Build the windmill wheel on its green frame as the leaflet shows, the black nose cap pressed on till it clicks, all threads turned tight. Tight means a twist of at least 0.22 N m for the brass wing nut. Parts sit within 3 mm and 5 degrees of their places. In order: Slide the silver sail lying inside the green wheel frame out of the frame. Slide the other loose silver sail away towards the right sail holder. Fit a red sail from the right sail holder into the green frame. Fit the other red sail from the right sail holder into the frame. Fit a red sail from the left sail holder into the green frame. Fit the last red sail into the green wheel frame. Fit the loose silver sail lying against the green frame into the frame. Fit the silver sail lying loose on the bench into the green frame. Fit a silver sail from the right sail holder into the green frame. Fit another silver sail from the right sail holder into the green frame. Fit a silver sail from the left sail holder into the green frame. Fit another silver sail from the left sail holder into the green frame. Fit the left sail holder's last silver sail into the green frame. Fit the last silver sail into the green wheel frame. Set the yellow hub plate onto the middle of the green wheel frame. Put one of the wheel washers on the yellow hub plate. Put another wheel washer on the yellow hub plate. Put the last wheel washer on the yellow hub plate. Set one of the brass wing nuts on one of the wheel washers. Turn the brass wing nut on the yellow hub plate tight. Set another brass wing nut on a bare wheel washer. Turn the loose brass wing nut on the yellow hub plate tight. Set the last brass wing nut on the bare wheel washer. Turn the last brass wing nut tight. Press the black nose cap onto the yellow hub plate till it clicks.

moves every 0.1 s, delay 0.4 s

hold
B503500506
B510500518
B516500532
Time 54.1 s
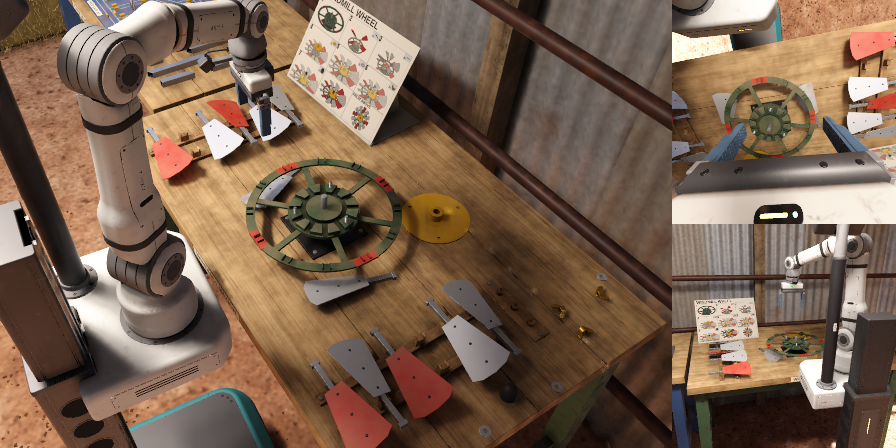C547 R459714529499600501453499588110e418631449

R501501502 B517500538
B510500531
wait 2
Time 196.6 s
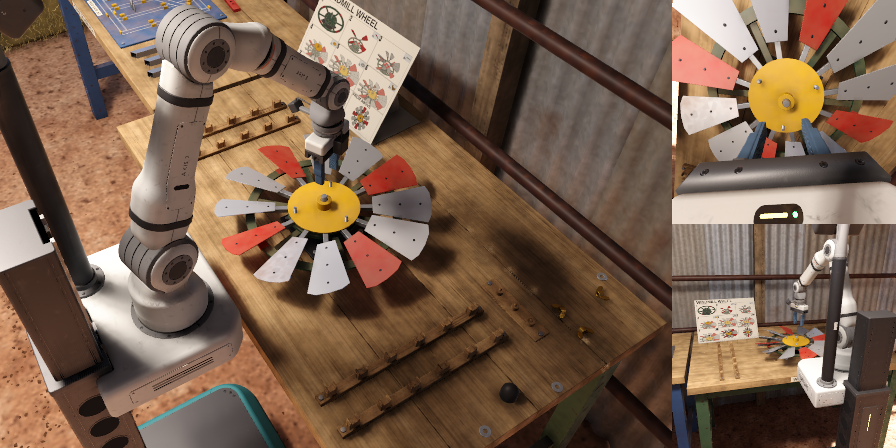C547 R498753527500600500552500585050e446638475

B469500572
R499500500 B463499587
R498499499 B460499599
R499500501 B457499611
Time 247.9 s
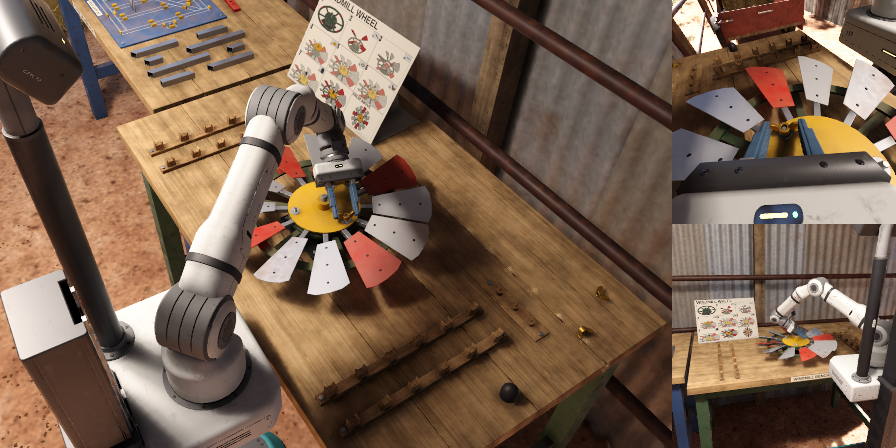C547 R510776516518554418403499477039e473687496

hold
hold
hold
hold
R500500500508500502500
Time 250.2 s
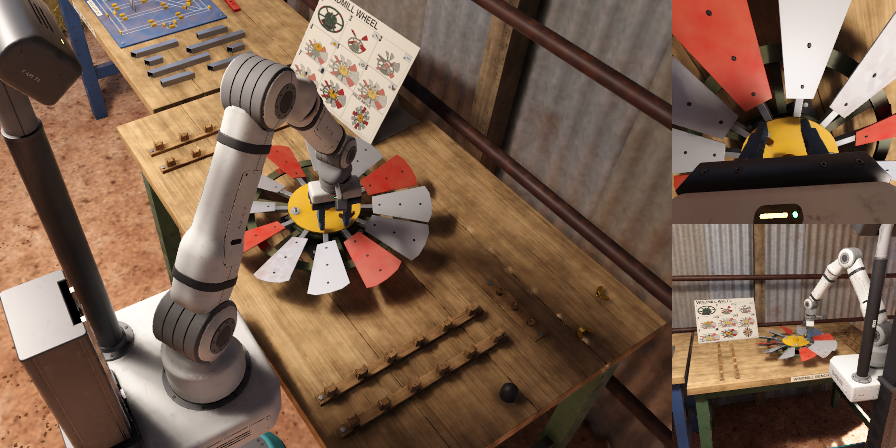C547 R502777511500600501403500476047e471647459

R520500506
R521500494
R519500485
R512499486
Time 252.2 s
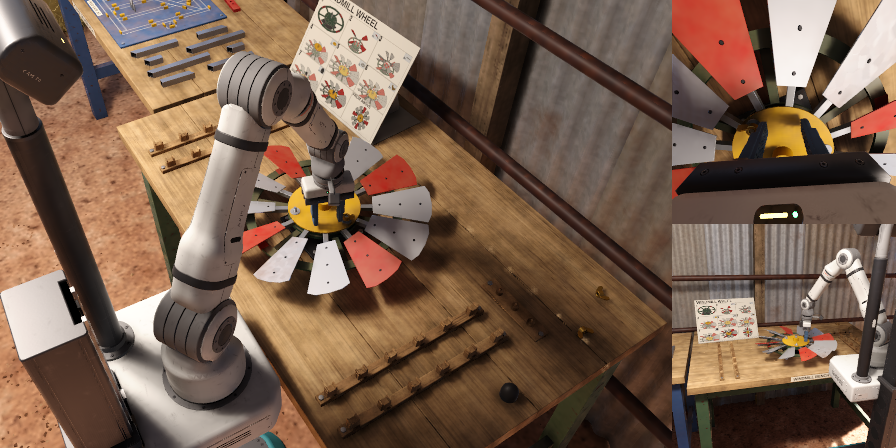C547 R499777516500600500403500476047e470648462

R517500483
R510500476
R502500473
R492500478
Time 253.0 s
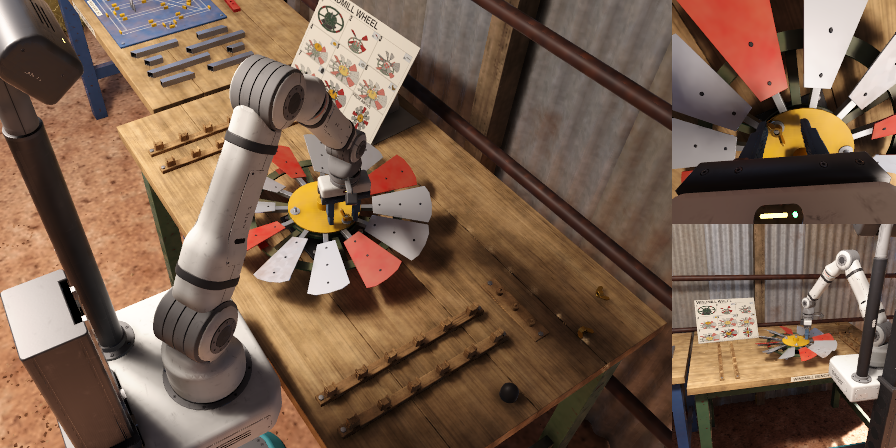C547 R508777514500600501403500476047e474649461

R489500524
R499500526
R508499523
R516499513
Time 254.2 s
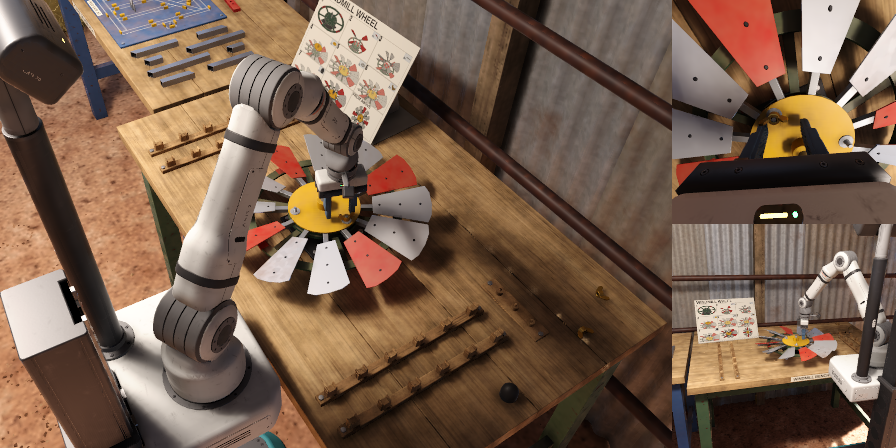C547 R507777519500600501403500476046e474651463

R479500506
R483500517
R490500524
R499500526
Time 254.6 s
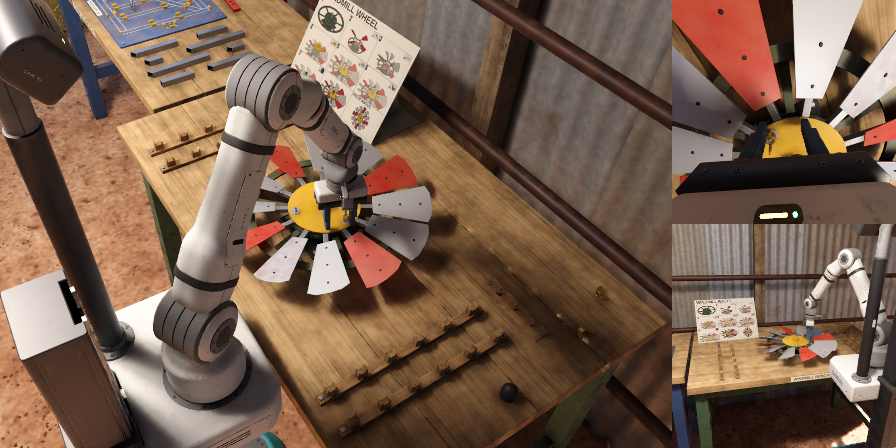C547 R506777511500600501403500476047e473648459

R508500523
R515500513
R520499504
R520499493
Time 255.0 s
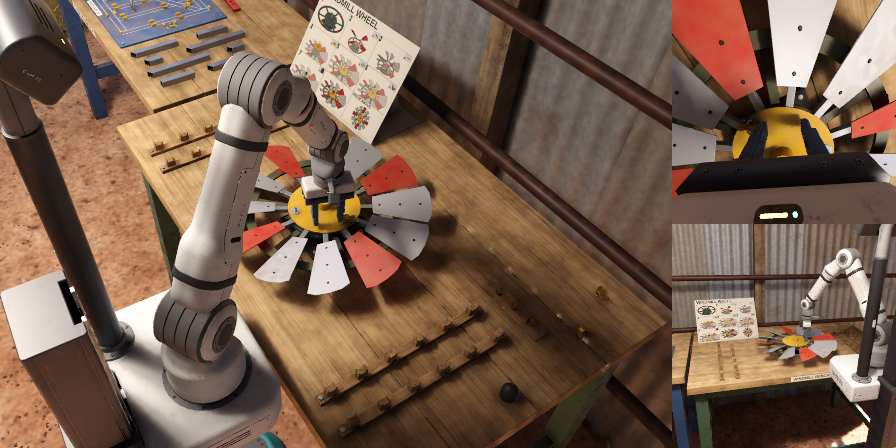C547 R499777515500600500403500477047e470648462

R518500485
R511500486
hold
hold
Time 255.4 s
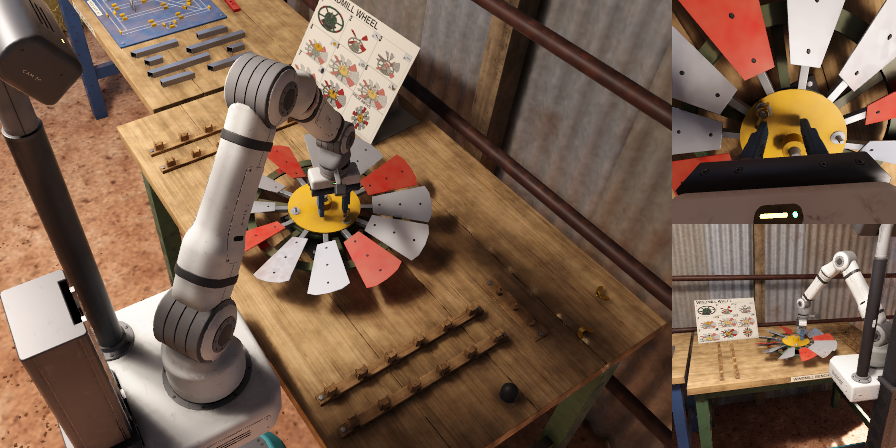C547 R504777521500600500403500476046e472651465

hold
hold
R504500501500500500473
R507501502
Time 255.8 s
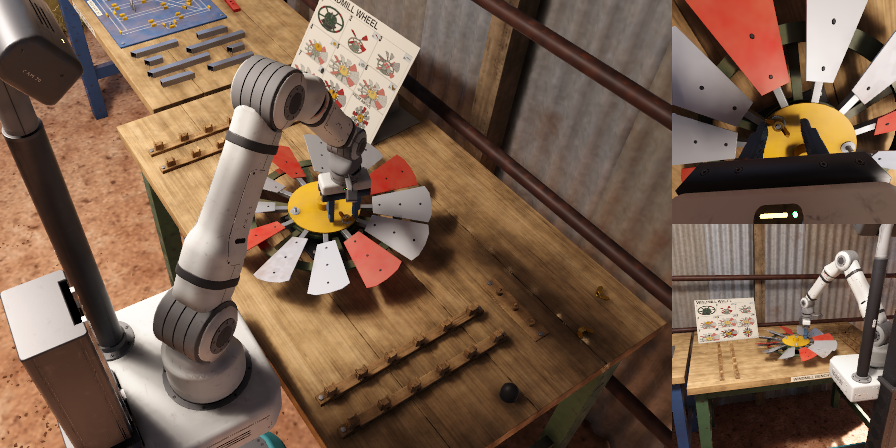C547 R509777517500600501403500476047e474651463

R506502502
R503503500
hold
hold
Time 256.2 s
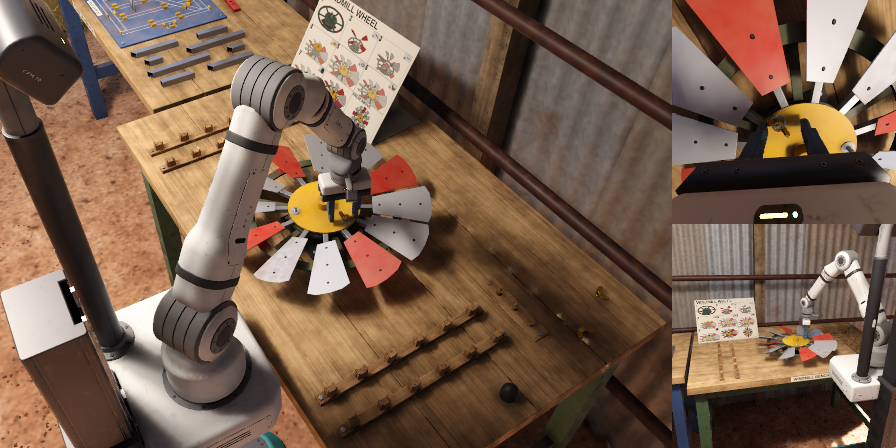C547 R509777517500600501403500476047e475651463

R500500500
hold
hold
R500500500500510500497
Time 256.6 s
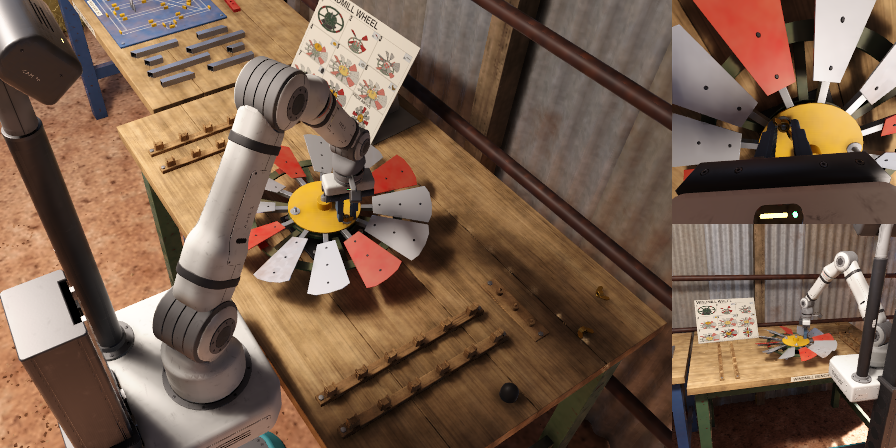C547 R511778518500600501403500476020e476652463

R500500500500522500500
R500500500500537500500
R500500500500547500500
R500500500500554500497
R500500500500555500500
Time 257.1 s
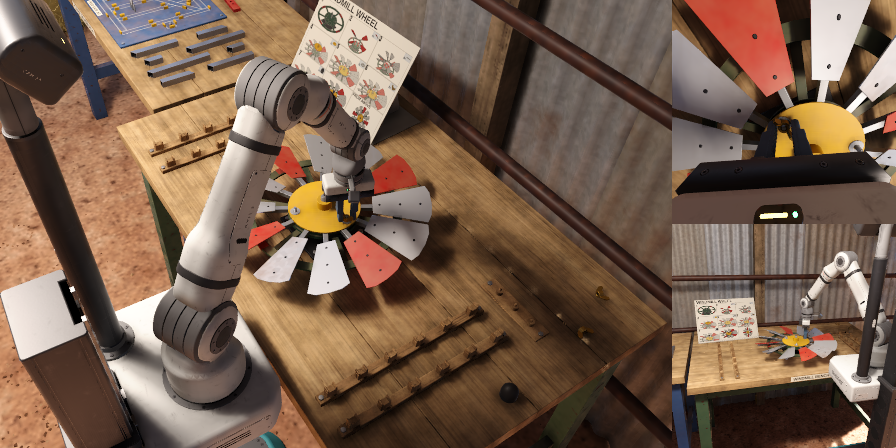C547 R511778518500600501401500484020e476652463

R500500500500556500497
R500500500500556500500
R500500500500556500497
R500500500500555500500
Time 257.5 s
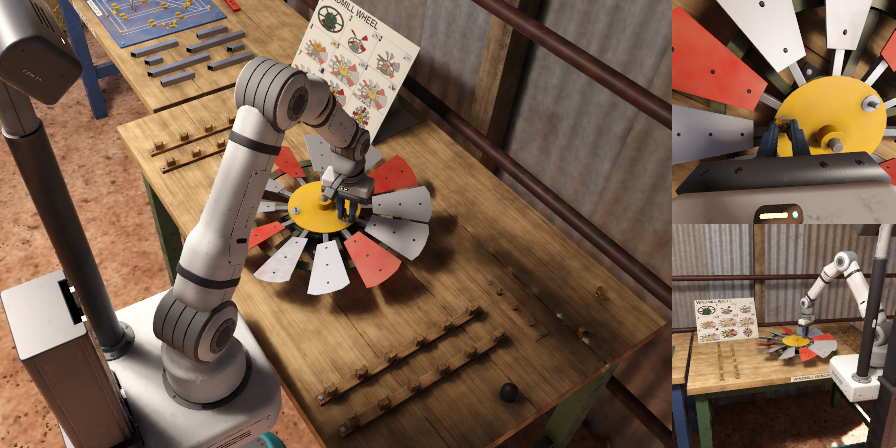C547 R511778518500600501412500547017e476652463

R500499500500555500500
R500499500501556500500
R500499500501556500500
R500499500500554500500
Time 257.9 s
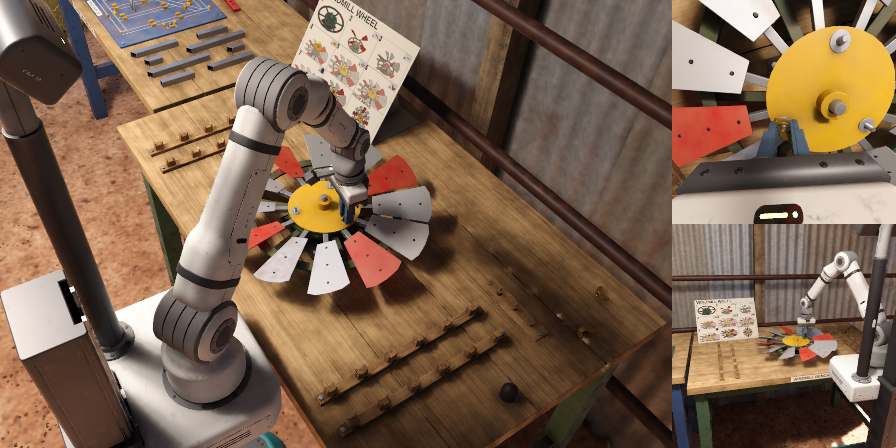C547 R511778518500600500469500595017e476652464

R500499500500544501500
R500499500500533500500
R500499500500520500506
R499499500500510500506
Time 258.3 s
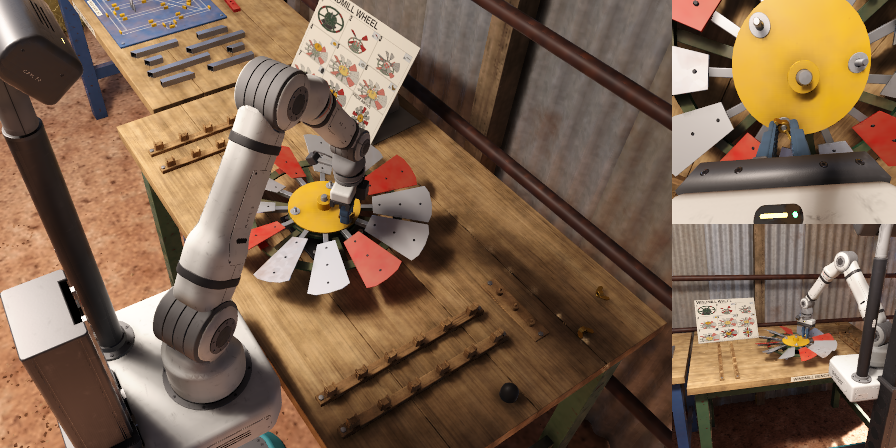C547 R511778518500600501543499590017e476652463

hold
R499499500500502500506
hold
hold
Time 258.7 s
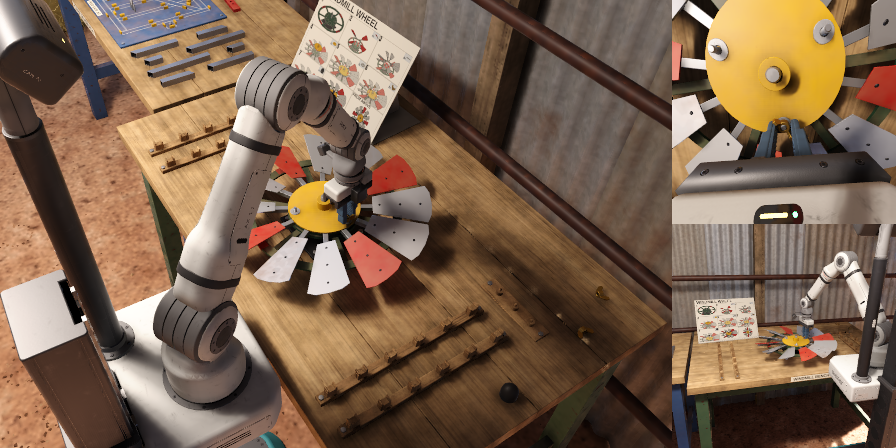C547 R511778517500600500573500569019e476652464

hold
R500499500501502500510
hold
R500500499500501500500
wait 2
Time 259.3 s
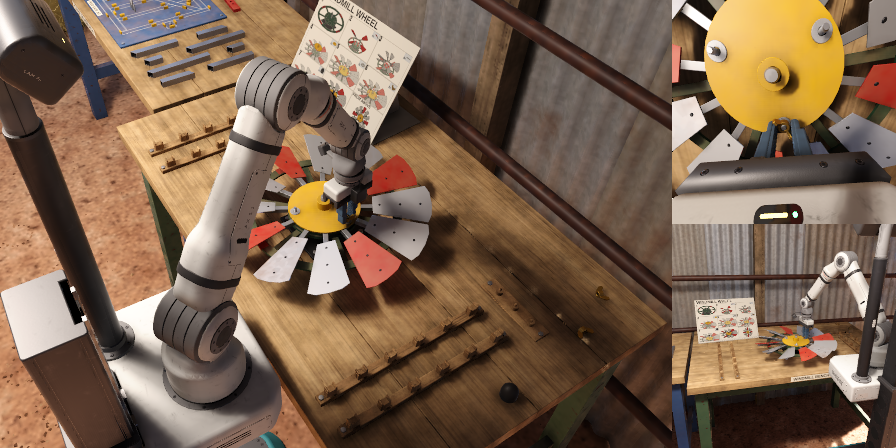C547 R511778518500600500573500568020e476652464

hold
R500495500500500500522
R501490499500499500500
R508484496499493499500
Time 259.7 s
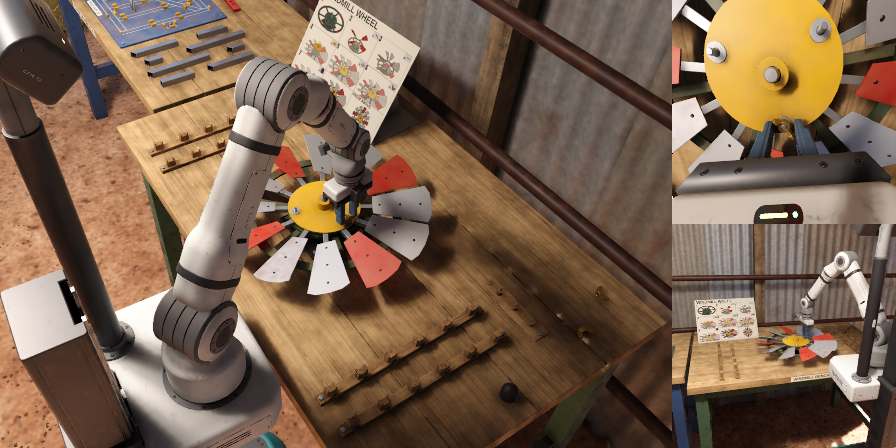C547 R511778517500600501574500567030e476652463

R518483492498486498500
R533486486497476497500
R546491480495467496500
R558498474492458495500
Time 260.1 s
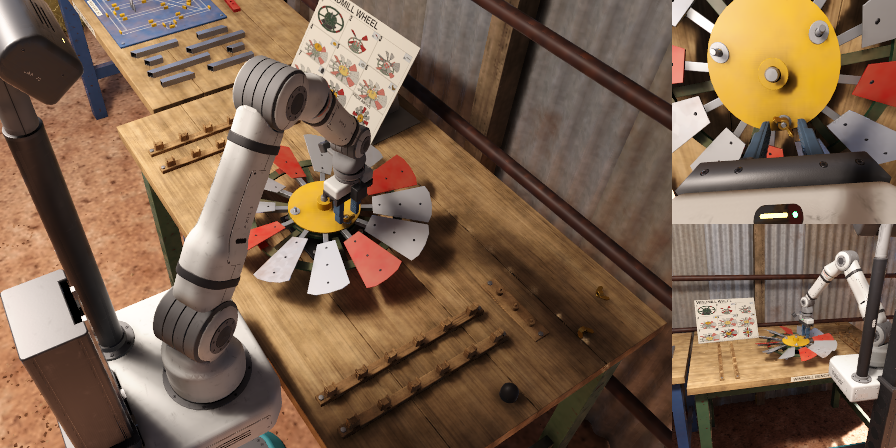C547 R511776517500600501574500568043e475651462

R564504471490453495500
R567507470488452496500
R568507469487452497500
R568508469485452498500
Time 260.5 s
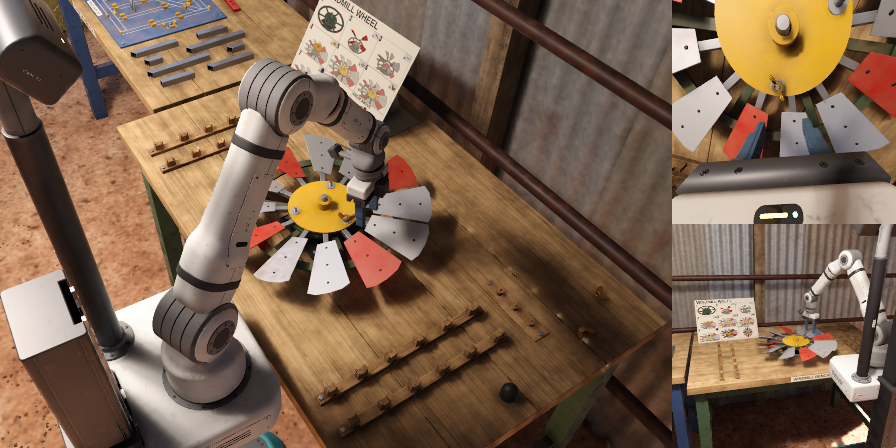C547 R525771511505600496545501589052e478650459

R568508469483452498500
R568509469481453499500
R568509469479455501500
R568509469478456503500
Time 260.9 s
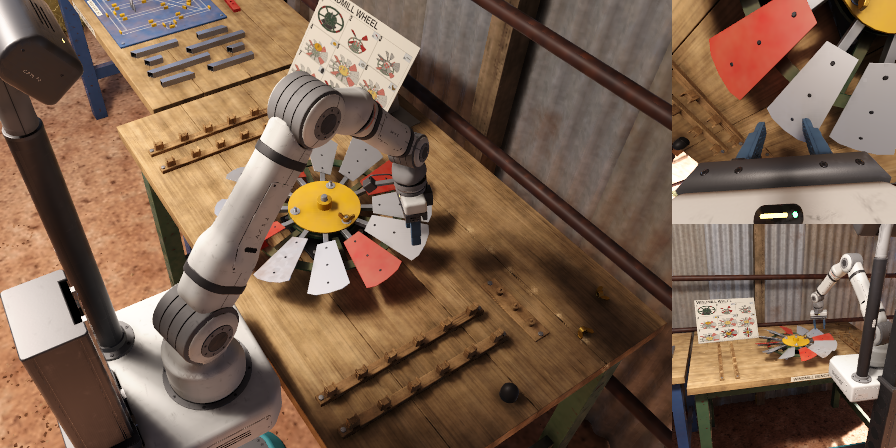C547 R552773498515598487481516597052e489655457

R568509469476457504500
R567509468475458506500
R567510469473460508500
R568510469472461510500
